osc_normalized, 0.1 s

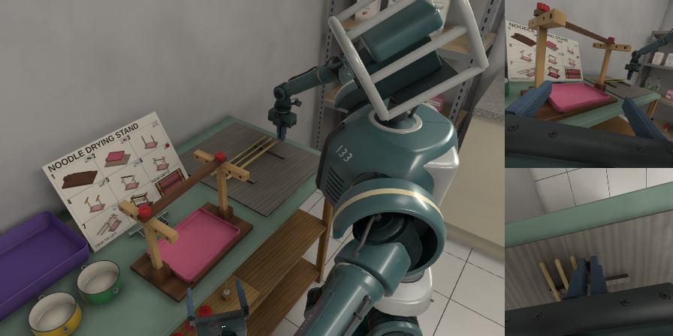R 305 -673 56, 0 0 -100, -87 49 0, 7. L 388 146 123, 38 -92 12, -92 -39 -3, 110. Base. Camera 194 700 932, 13 -79 -60, -99 -16 -1

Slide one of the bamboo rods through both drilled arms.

[0.027, 0.040, 0.153, -0.001, 0.024, -0.001, 1.00, 0.000, 0.000, 0.000, 0.000, 0.000, 0.000, -1.00, 0.000, 0.000, 0.000]
